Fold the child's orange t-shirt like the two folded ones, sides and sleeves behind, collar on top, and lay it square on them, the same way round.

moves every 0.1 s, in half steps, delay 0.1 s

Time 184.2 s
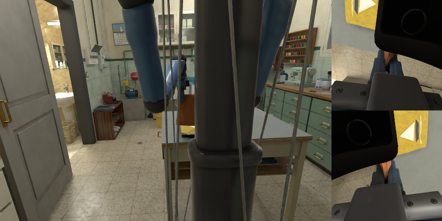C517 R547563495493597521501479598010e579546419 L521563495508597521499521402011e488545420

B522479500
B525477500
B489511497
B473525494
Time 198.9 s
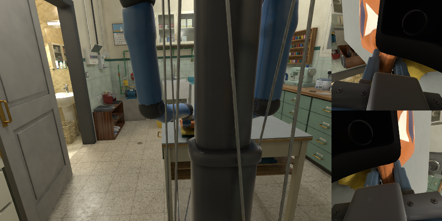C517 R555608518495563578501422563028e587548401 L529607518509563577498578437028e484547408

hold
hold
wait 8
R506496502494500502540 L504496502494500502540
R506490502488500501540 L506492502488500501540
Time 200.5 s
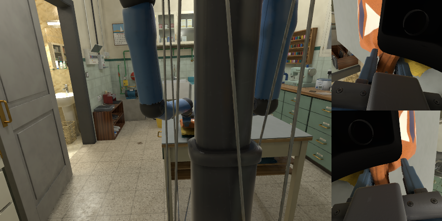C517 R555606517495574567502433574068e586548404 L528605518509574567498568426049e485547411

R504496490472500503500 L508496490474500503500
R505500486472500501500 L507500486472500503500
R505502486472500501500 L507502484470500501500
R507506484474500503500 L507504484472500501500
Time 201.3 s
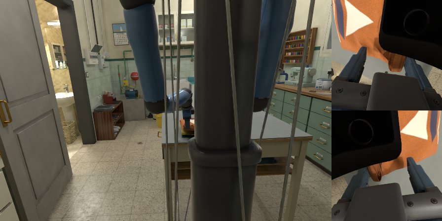C517 R555606513494590543503458591075e584547412 L529606514508590542498543410075e489546418

hold
hold
R504502498488498501500 L502500496488498501500
R502506498478496501500 L500502494476496501500
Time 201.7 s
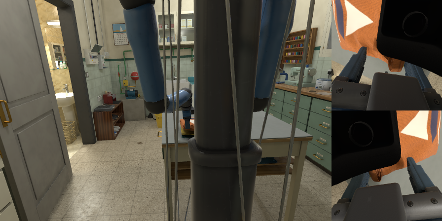C517 R555606513494592539502461592075e583547414 L529606513508592539499539408075e489546419

R502506498474496503500 L502506494472496501500
R504508496472498503500 L504508494472500503500
R504508496472500501500 L506508494472500503500
R504508494472500501500 L506508494472500501500
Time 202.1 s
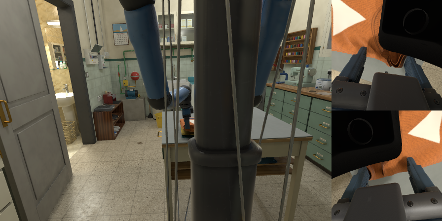C517 R554608512493598517500483598075e581544424 L528608512507598517500517401075e492543428

R506506492472500501500 L506506492474500501500
R506506490476500501500 L504504490476500501500
R505504486482500501500 L505502488482500501500
R505504482488500501500 L505502484488500501500
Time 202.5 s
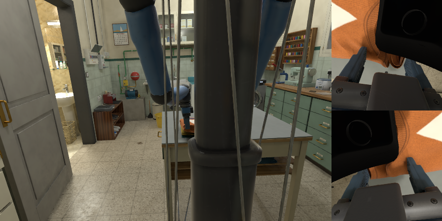C517 R554609510493600503501497600075e579542431 L528609510507600503500503400075e494540435

R505504480 L505504480
R505504480 L505502478
R505502480 L505500478
R505500478 L507500478
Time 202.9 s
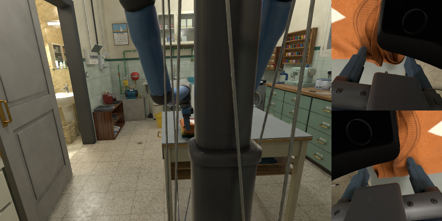C517 R555610505493600500501500600075e580543428 L528609505507600500500500400075e494541433

R505500478 L507500478
R505500478 L505500480
R505500478 L505500480
R505500480 L505500478
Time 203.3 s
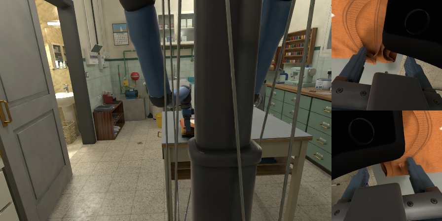C517 R555609501493600500500500600075e581544424 L528609501507600500500500400075e492543429

R505502480 L507500478
R505500480 L507500480
R505500486 L505500488
L504498496
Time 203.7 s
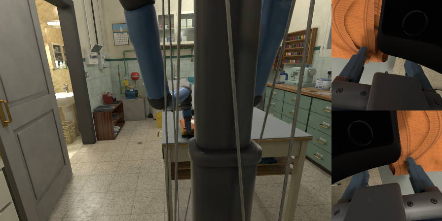C517 R555610497493600500501500600075e582545420 L529610498507600500500500400075e491544425

hold
hold
R504492502498500502500 L506492500498500500500
R504486504496500502500 L506486502496500502500
R506484510494500500500 L506486510494500502500
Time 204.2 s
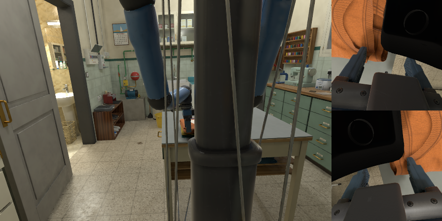C517 R555608498493600499501501600075e581545421 L529608498507600499500499400075e492544426

R505488516 L505488516
R505496518498500502500 L505494518498500500500
R505504518 L505504516
R505512512 L505510512
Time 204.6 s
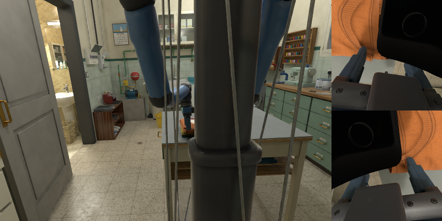C517 R555607501493600497500503600075e580543426 L528607501507600497500497400075e493542430

R506516508500500500500 L506514508
R506516502 L506516504
R506512502 L506512502
R506508500
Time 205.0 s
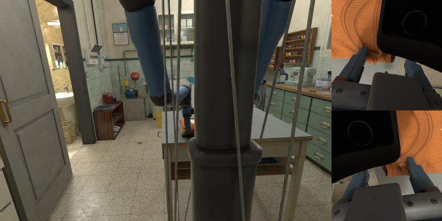C517 R555610502493600496501504600075e580543427 L528610502507600496500496400075e493542432

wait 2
R504500500
hold
L504500500
R506502500 L504502500
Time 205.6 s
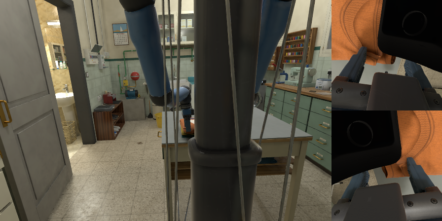C517 R555611502493600497501503600075e580543427 L528610502507600497500497400075e493542432

R506506500 L506504500
L506504500
hold
R504500500
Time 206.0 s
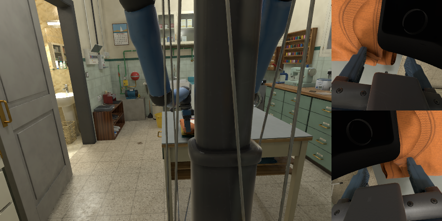C517 R555611502493600497501503600075e580543427 L528611502507600497500497400075e493542432

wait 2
R506504500 L506502500
R506506500 L506504500
hold
L506500500
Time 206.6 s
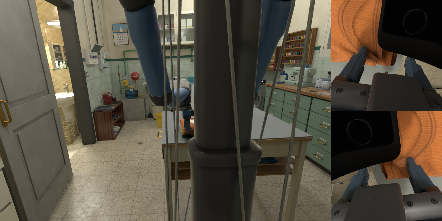C517 R555612502493600497501503600075e580543427 L528612502507600497500497400075e493541432

R504500500
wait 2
R504504500 L504502500
R504506500 L504506500
L506504500
hold
